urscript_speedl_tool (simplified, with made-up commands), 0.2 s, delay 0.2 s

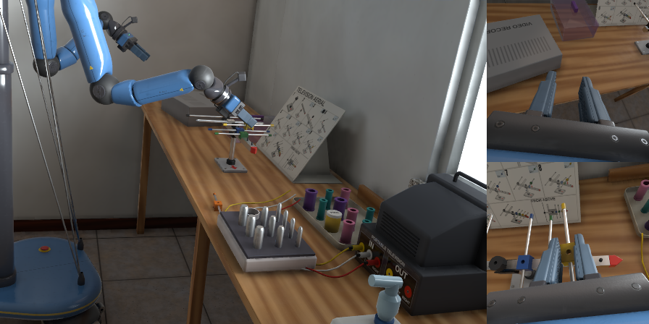R 71 401 1648, 74 60 32, 40 0 -92, 21. L -381 325 2256, 82 57 -5, -6 0 -100, 34. Base. Camera 610, 4 31 95, 99 -12 0

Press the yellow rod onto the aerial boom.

right: speedl(in_tool([-0.005, 0.001, 0.001, 0.00, 0.00, 0.00]), a=5)
right: rq_move(255)
left: speedl(in_tool([0.000, 0.000, 0.000, 0.00, 0.00, 0.00]), a=5)
left: rq_move(163)
set_base([0.000, 0.000, 0.00])
